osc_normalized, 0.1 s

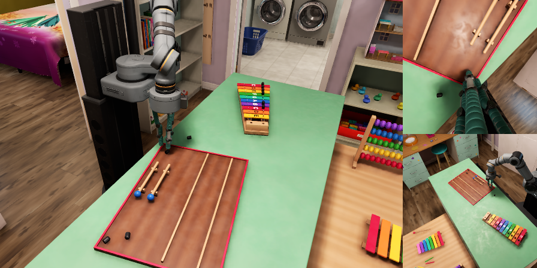R 406 -269 50, 0 -7 -100, -10 -99 7, 21. Base. Camera 877 -936 665, -36 73 -58, 89 46 2

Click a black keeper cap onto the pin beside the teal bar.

[0.000, 0.000, 0.000, 0.000, 0.000, 0.000, 0.67, 0.000, 0.014, 0.000]
